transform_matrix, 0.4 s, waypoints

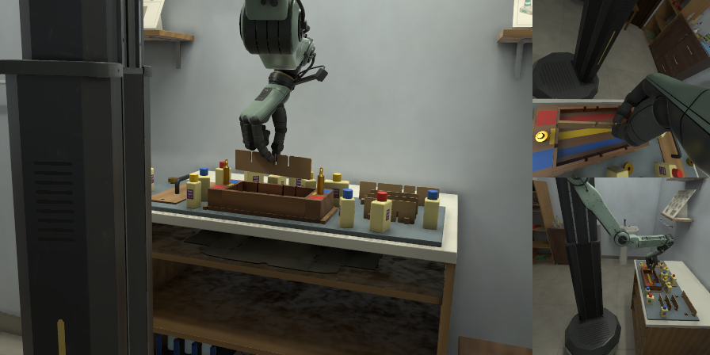R 129 505 143, 14 9 -99, -82 -55 -17, 0, tips 19 43 148, 26 59 146, 8 52 89, -13 49 80. Base. Camera 113 -706 327, 1 98 -19, 100 0 3
matrix: 0.557 -0.818 0.144 0.129 -0.830 -0.549 0.094 0.505 0.002 -0.172 -0.985 0.143; gripper: 0.000; thumb: 0.019 0.043 0.148; index: 0.026 0.059 0.146; middle: 0.008 0.052 0.089; ring: -0.013 0.049 0.080
base: 0.000 0.000 0.000

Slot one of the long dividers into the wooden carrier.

matrix: 0.614 -0.778 0.137 0.128 -0.790 -0.605 0.104 0.505 0.002 -0.172 -0.985 0.116; thumb: 0.020 0.047 0.147; index: 0.026 0.055 0.144; middle: 0.008 0.052 0.090
base: 0.000 0.000 -0.001
